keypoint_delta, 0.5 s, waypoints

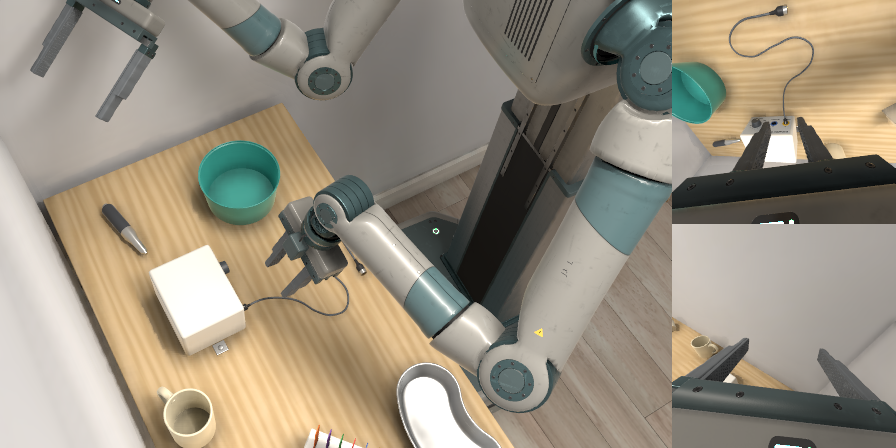R -353 946 776, -52 51 -69, -81 -1 59, 128. L -26 1203 595, -36 93 0, 49 19 -85, 50. Camera 1350, 5 86 50, 100 -6 0

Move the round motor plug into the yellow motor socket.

done
